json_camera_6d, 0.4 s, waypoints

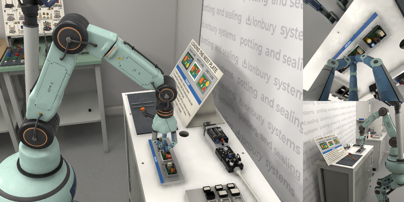R 48 171 1153, 0 84 54, 91 -23 36, 7, tips 0 -7 146, 12 6 146, -13 7 146. Base. Camera 845, 0 -85 -53
{"arm": {"position": [0.048, 0.171, 1.153], "rotation": [-0.423, -0.494, 0.760, 0.906, -0.227, 0.357], "gripper": 0.007, "thumb": [0.000, -0.007, 0.146], "index": [0.012, 0.006, 0.146], "middle": [-0.013, 0.007, 0.146]}, "base": [0.000, 0.000, 0.000]}

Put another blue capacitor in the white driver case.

{"arm": {"position": [0.048, 0.197, 1.148], "rotation": [-0.422, -0.487, 0.764, 0.906, -0.223, 0.358], "gripper": 0.000, "thumb": [0.000, -0.005, 0.145], "index": [0.007, 0.004, 0.144], "middle": [-0.007, 0.004, 0.144]}, "base": [0.000, 0.001, 0.000]}
